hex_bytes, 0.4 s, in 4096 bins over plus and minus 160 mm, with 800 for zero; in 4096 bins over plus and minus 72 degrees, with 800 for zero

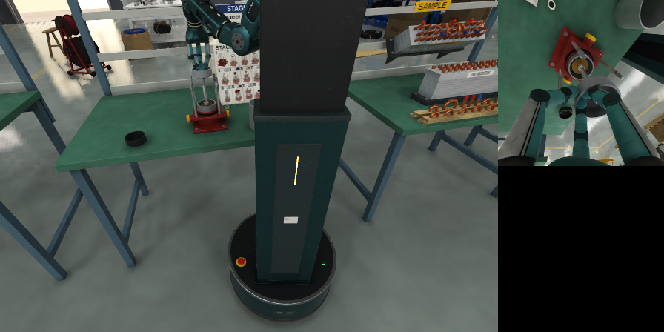R -209 306 1070, 4 97 -23, 19 -23 -95, 1, tips 0 -14 151, 5 3 153, -5 3 153. Base. Camera 1328, -2 62 79, 100 3 0

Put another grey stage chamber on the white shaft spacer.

806716BD07E3809801E878008487D17A87DA7AD8587C17AD800800800
